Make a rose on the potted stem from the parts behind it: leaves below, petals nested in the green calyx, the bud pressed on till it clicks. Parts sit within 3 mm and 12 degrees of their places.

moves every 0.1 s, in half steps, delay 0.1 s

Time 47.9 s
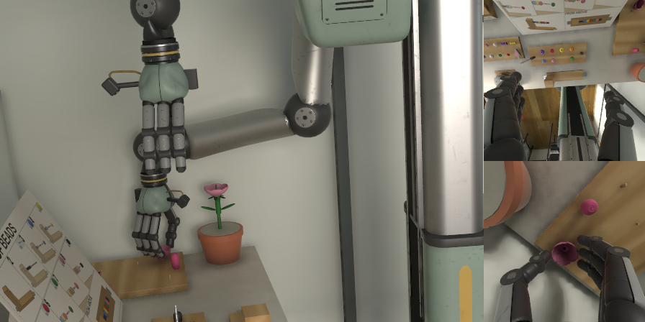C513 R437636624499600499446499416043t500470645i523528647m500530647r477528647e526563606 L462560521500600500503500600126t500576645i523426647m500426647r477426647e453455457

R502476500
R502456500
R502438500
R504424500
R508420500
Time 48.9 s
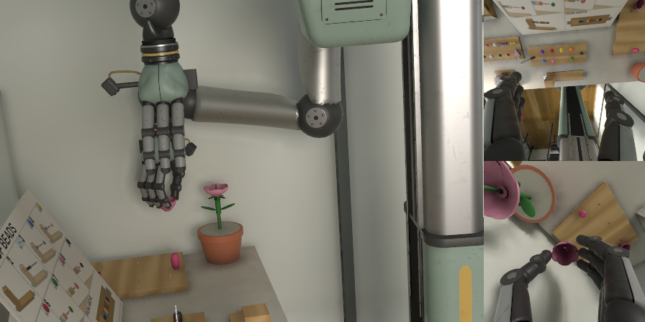C513 R445605625499600499450499414042t500470645i523527647m500530647r477527647e533564605 L462560521500600500503500600126t500576645i523426647m500426647r477426647e453455457

R576446505500492502500
R570458504500492502500
R564470504500494502500
R554484505500496500500
R544492505
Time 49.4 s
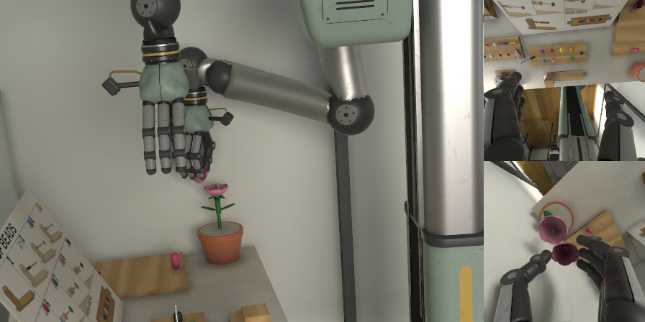C513 R465592626497600499456497410042t500470645i523527647m500530647r477527647e548562599 L462560521500600500503500600126t500576645i523426647m500426647r477426647e453455457

R530498504500500496500
R518500501500500494500
R508500500
hold
hold
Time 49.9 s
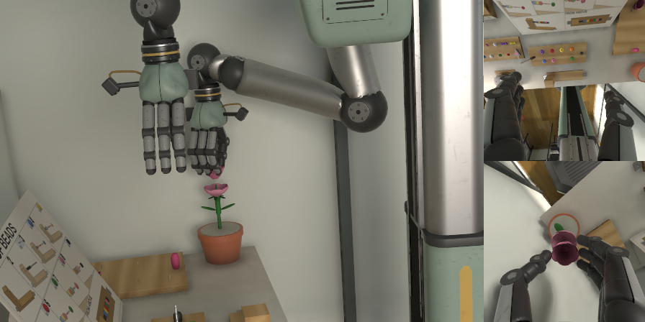C513 R472591627500600499457498410042t500470645i523527647m500530647r477527647e553561597 L462560521500600500503500600126t500576645i523426647m500426647r477426647e453455457

hold
R502508500
R502516500
R502516502
R500512502
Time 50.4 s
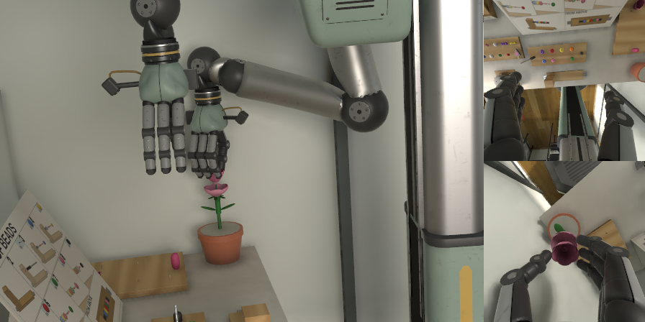C513 R472594627500600499457499410042t500470645i523527647m500530647r477527647e553561597 L462560521500600500503500600126t500576645i523426647m500426647r477426647e453455457

R500508500
R502506498
hold
hold
hold
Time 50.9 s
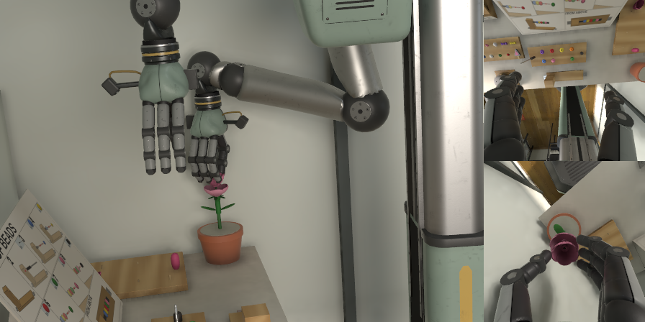C513 R472596627500600499457499410042t500470645i523527647m500530647r477527647e554561597 L462560521500600500503500600126t500576645i523426647m500426647r477426647e453455457

R502508500
R502516500t500502500
R502516500t500501500m500499500
R502512500t500499500m500501500
R502506500i500501500r500501500
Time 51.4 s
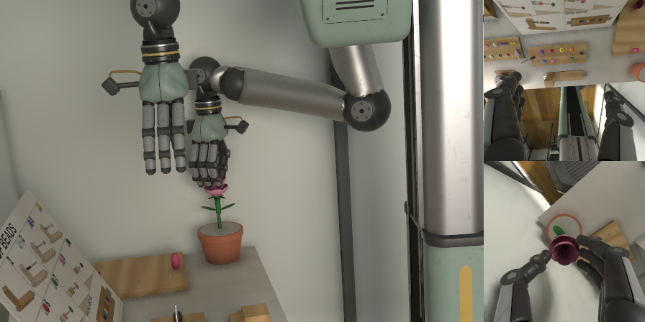C513 R472599627500600499457499410043t500470645i523527647m500531647r477527647e554561597 L462560521500600500503500600126t500576645i523426647m500426647r477426647e453455457

Rt500499500i500502500m500501500r500502500
Rt500499500m500501500
Rt500497500i500504500m500503500r500504500
Rt500496500i500504500m500504500r500504500
Ri500504500m500502500r500504500
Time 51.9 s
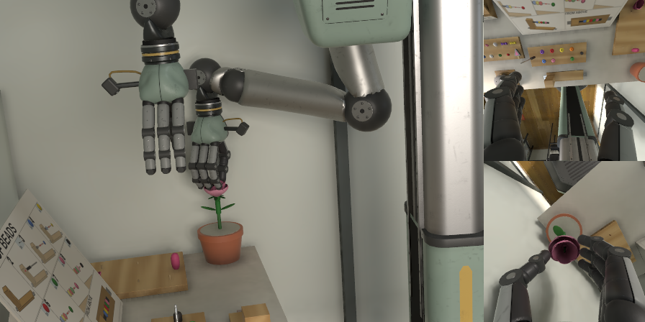C513 R472599627500600499457499410047t500468645i523530647m500533647r477530647e555561597 L462560521500600500503500600126t500576645i523426647m500426647r477426647e453455457

R502498500
R502488500m500499500
R496478498
R483474491
R465478484t500502500i500498500m500498500r500498500
